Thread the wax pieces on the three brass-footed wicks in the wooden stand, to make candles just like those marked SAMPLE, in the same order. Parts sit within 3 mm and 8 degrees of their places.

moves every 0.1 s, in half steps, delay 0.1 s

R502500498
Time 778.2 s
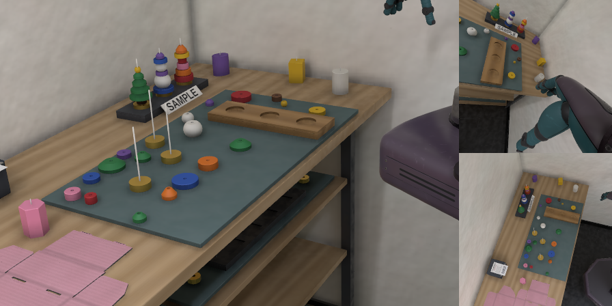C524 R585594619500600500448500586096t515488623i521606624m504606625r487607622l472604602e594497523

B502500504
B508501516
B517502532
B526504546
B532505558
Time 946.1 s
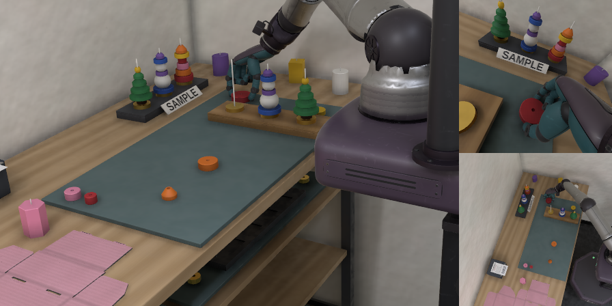C524 R497658693480595475421500561031t515515624i515578625m506543575r490540566l479539559e540568615

Rm500500497r500500497
R502496498t500509499i501491499m500500497r500500497
R502488496m500500497r500500497l501500498
R502474496m500500497r500500497l500500498
R500456496m500500497r500500497l500500498
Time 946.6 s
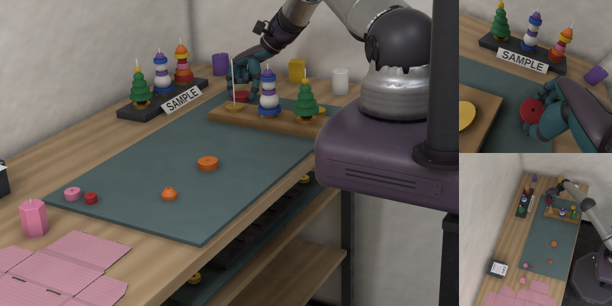C524 R497658693481595475421500561029t515516624i515577625m506543570r490540562l479539556e540568615

R499434492m500500497r500500497l500500498
R499410484
R497390470m500500497r500501497l500501498e489408465
R496382454
R492386438
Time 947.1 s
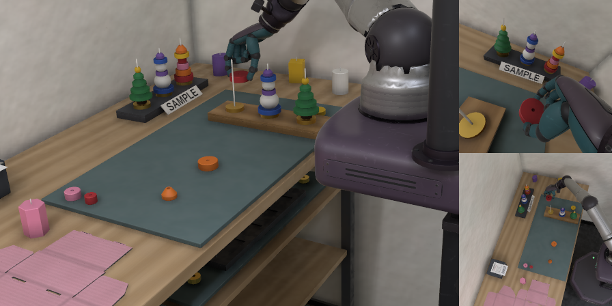C524 R496642690480595475421500561029t515516624i515577625m506544566r491540558l479540553e540556611

R493394426m500501498r499501499l500501499
R490406413
R491418400
R489438403m500501499r500502499l500501499
R492464416
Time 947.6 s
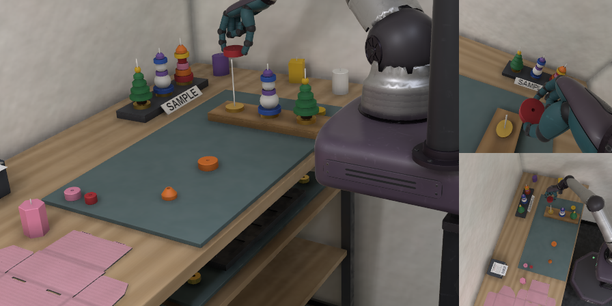C524 R494621673480595475421500562030t515516624i515576625m506545563r490541557l478541551e538532597

R494488438
R497506464
R498510482
hold
R502502496
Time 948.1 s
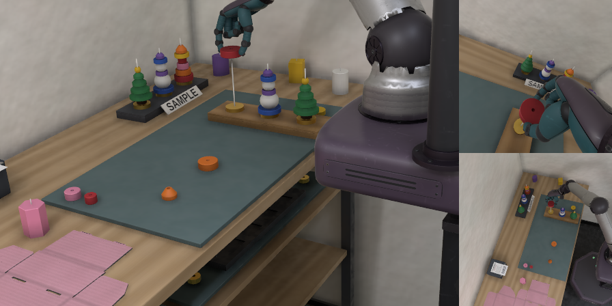C524 R493620663481595475421500561030t515516624i515576625m506545563r490543556l478542551e539523590

hold
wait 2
R500502498e492504499
R500506498
R500510498
R500512498
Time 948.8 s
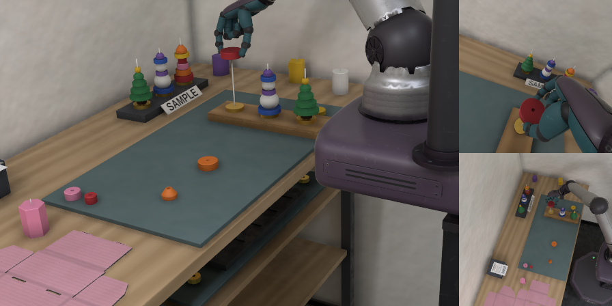C524 R493620663480595475421500561030t515516624i515576625m506545563r490543556l478542551e538524590

R502516498
R502518498
R502526498
R500538498
R500562498
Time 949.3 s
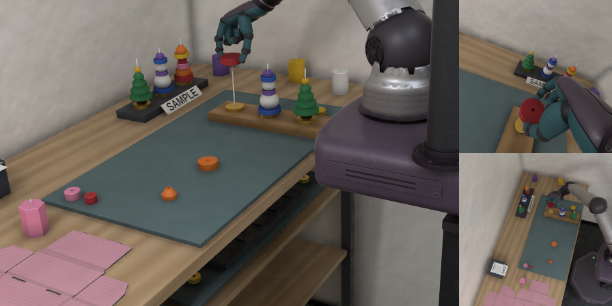C524 R493624663481595475421500561030t515516624i515576625m506545563r490543556l478542551e538525591

R502584498
R502598498
R502600498
R502582498e495546535
R502560498e494536525
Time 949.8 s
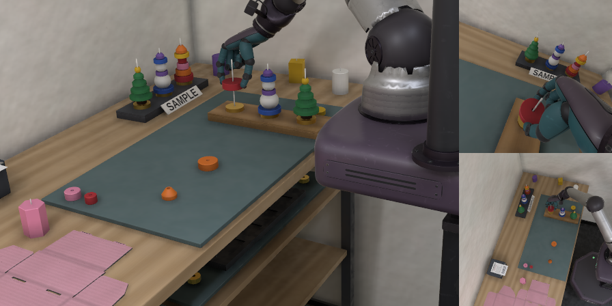C524 R492641663481595474421500561030t515516624i515576625m506545563r490543556l478542551e538534598

R502536498
R502522498t501507499i500493499
R502510498t500502500i500498500
Rt500499500i500501500
R500502498t500497500i500503500
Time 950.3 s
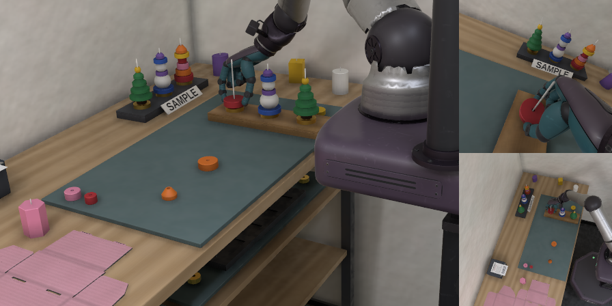C524 R493650663481595475421500561030t515516624i515577625m506545563r490543556l478542551e537539602

R500500498t500495500i500505500
Rt500492500i500508500m500499505r500498504l500498504
Rt500495500i500506500m500498507r500499504l500499503
Rm500499508r500498507l501498506
Rm500500506r500500504
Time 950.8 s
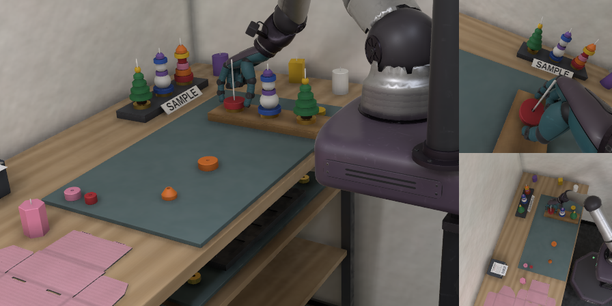C524 R493651663481595475421500561041t514509624i515585626m506544567r490542559l478540553e537539602

Rt501500500m500500505r500500504l500500503
Rr500500502l500500502
Rr500500502l500500502
Rl501499502
Rr500499501
Rr500499501
R502490498
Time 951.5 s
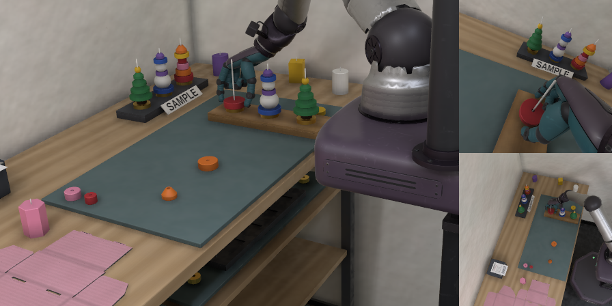C524 R493651663481595475421500561041t515508624i515585626m506543574r490541565l479539559e537539602

R502478498
R502456498
R500434498
R500410496502496500500t500505500i500496500
R499390490502494500500
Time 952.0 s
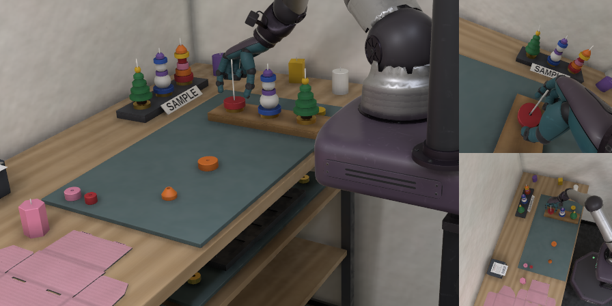C524 R493643663480595475421500561041t515508624i515585626m506543574r490540566l479539559e538535600

R495392466500492500500i500496500
R488414431500488498500t500504500i500497500
R482452397502484498500t500499500i500499500e498438434
R479488377502482498500t500504500i500495500m500500499e496448440
R478516371502482498500t500499500i500499500m500500501
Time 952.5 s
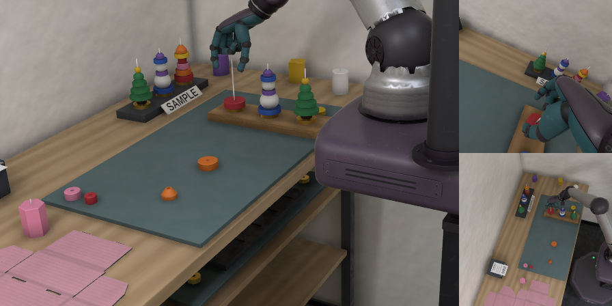C524 R490626652483595475416500555034t515514624i515580626m506543574r490540566l479539559e538522588

R478532371502484500500i500501500
R478542373502484500500i500502500m500500501
R478548375502484500500
R479554377502482498500
R479558377502482498500
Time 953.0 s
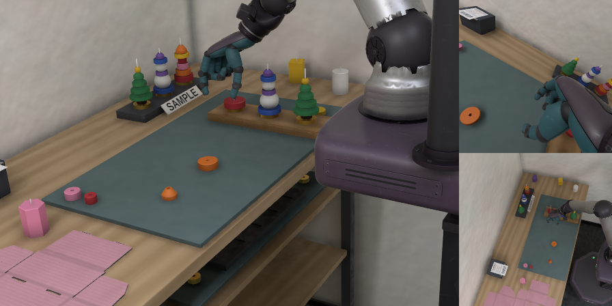C524 R485634626487596475410499545034t515513624i515580626m506543575r490540566l479539559e539515580

R479560379502482498500e486508503
R481564381502484500500e481516510
R484560395502486500500e479520514
R488552417500488500500
R491538443500492500500
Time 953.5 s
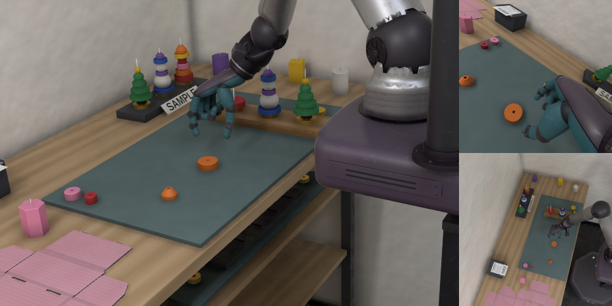C524 R480647602491596475406500534034t515513624i515580626m506543575r490540566l479539559e536517581

R494528462
R498516478500498500500
hold
hold
hold
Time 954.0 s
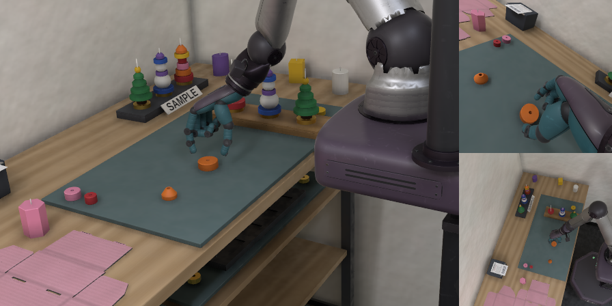C524 R479651595492596474405500531034t515513624i515580626m506543575r490540566l479539559e534520583

hold
hold
R502500500
R502500502
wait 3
R498510500
R496522500t500501500i500499500
R496532500t500505500i500495500m500500499
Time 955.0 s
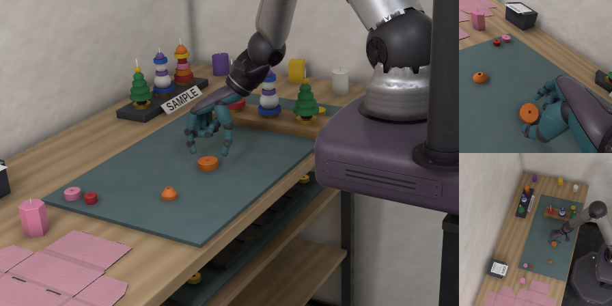C524 R479652596492596474405500531034t515513624i515580626m506543575r490540566l479539559e534521584

R500532500
R502526500t500505500i500495500
R502518500t500504500i500494500
Ri500494500
Rt500503500i500494500m500500501
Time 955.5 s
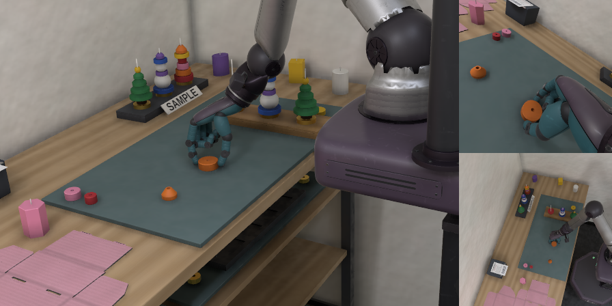C524 R478658596492596474405500531025t515519624i515573626m506543574r490540566l479539559e531525588

Rt500501500i500497499
Rt500506499i501493498m500500498r500500499l500500499
Rt500508499i501491498m500500497r500500497l501500497
hold
Rt500509499m500500497r500500497
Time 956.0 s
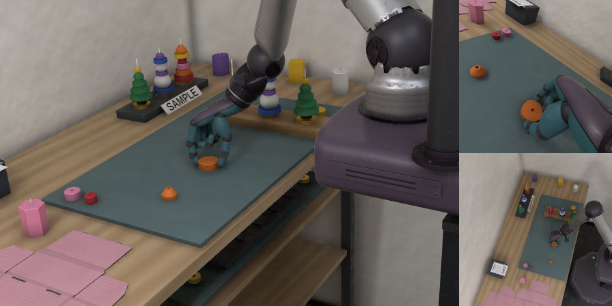C524 R478658596492596474405500531023t515520624i515571625m506543572r490540564l479539558e531526588

Rm500500497r500500497l500500497
R502492500m500500497
R502482504t500508499m500500497r500500497
R503468512m500500497r500501497l500501498
R506454524500498500500
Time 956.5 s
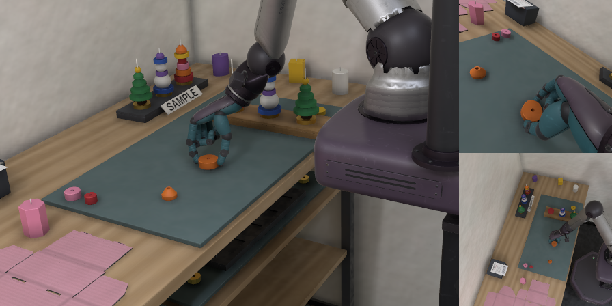C524 R478657596492596474405500531023t515520624i515571625m506543568r490540560l479539554e531525587

R511436549500496500500m500500497r500501498l500501498
R515422575500494500500
R521418594500492500500m500501498r499501498l500501499
R522420604500492500500
R524426610500490500500
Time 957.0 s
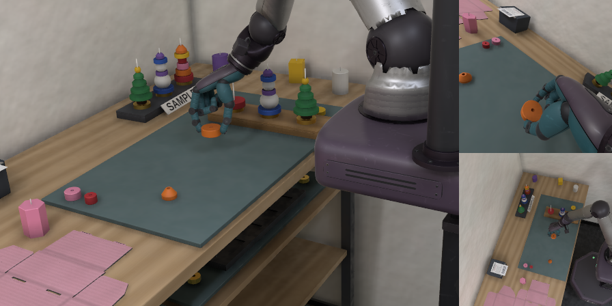C524 R481643609492596474404500527023t515520624i515571625m506544564r490542557l478541552e536518582

R524430612500490500500m500501499r500502499l500501499
R527434616500492500500
R525436616500492500500
R525440618500492500500e495528533
R525444620500490500500
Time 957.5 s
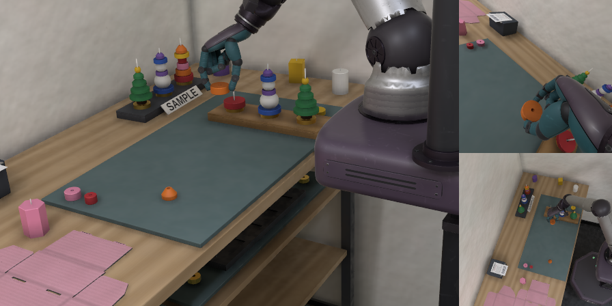C524 R486629634494596474402500521024t515520624i515571625m506545563r490543556l478542551e538519584

R525450622500490500500
R525456620500492500500
R522468602500494500500
R517482579500494500500
R511498549
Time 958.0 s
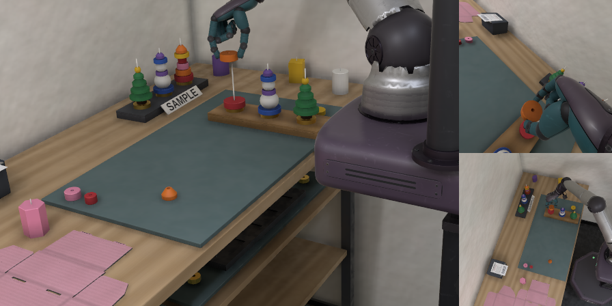C524 R491619658496596473401500515024t515520624i515571625m506545563r490543556l478542551e538528594

R507506528
R503508512
R502502504
hold
hold
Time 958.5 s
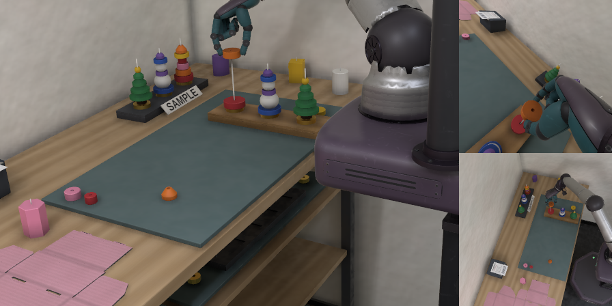C524 R493620663496596473401500514024t515520624i515571625m506545563r490543556l478542551e539534599

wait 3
R500498496
hold
hold
R500502498
R500506498
R500510498
R500512498
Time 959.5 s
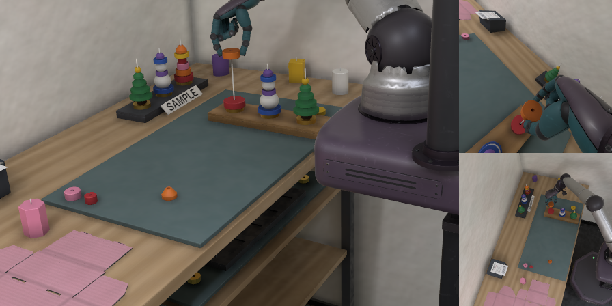C524 R492621663496596473401500514024t515520624i515571625m506545563r490543556l478542551e539534599

R500514498
R502518498
R502524498
R502534498
R500552498
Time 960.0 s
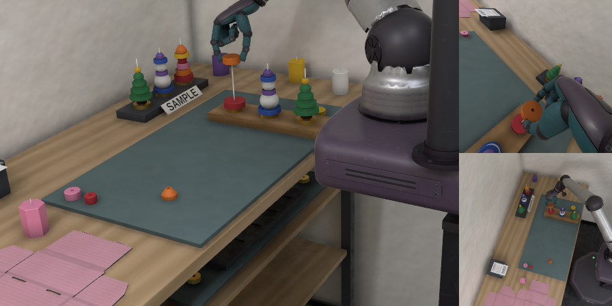C524 R492624663496596473401500514024t515520624i515571625m506545563r490543556l478542551e538536600

R500570498
R502582498
R502584496e488546523
R502570498
R500550498
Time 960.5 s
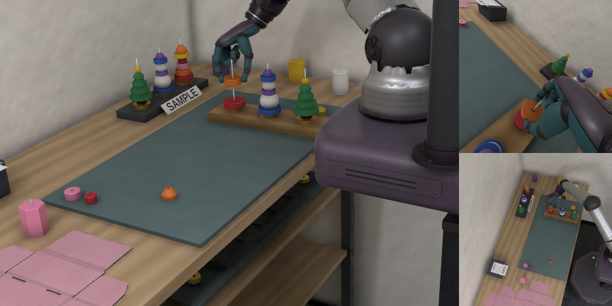C524 R492639663496596473401500514024t515520624i515571625m506545563r490543556l478542551e538543604

R502532498
R502518498t501507499i501494499
R502510498t500502500i500498500
Rt500499500i500501500
Rt500497500i500503500
